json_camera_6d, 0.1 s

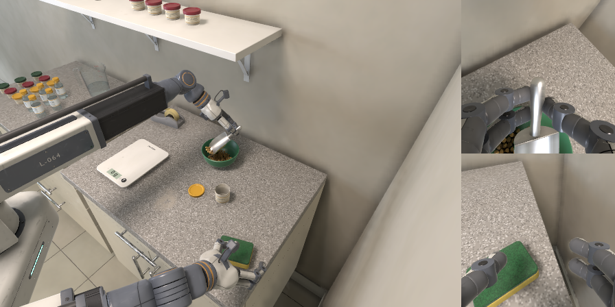R 38 254 680, 59 6 81, 67 52 -53, 64, tips 0 -41 145, 12 40 147, -12 40 147. L 14 -82 995, 68 60 43, 16 44 -88, 7, tips 0 11 145, 12 -13 146, -12 -12 146. Camera 735, 0 -74 -67
{"right": {"position": [0.038, 0.254, 0.680], "rotation": [0.454, -0.850, -0.266, 0.671, 0.523, -0.526], "gripper": 0.064, "thumb": [0.000, -0.041, 0.145], "index": [0.012, 0.040, 0.147], "middle": [-0.012, 0.040, 0.147]}, "left": {"position": [0.014, -0.082, 0.995], "rotation": [0.716, -0.667, -0.206, 0.161, 0.445, -0.881], "gripper": 0.007, "thumb": [0.000, 0.011, 0.145], "index": [0.012, -0.013, 0.146], "middle": [-0.012, -0.012, 0.146]}}

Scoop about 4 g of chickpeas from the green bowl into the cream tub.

{"right": {"position": [0.038, 0.254, 0.680], "rotation": [0.454, -0.850, -0.266, 0.671, 0.523, -0.526], "gripper": 0.063, "thumb": [0.000, -0.041, 0.145], "index": [0.012, 0.040, 0.147], "middle": [-0.012, 0.040, 0.147]}, "left": {"position": [0.023, -0.086, 0.997], "rotation": [0.784, -0.608, -0.122, 0.192, 0.425, -0.885], "gripper": 0.000, "thumb": [0.000, -0.018, 0.127], "index": [0.012, 0.012, 0.134], "middle": [-0.012, 0.012, 0.134]}}
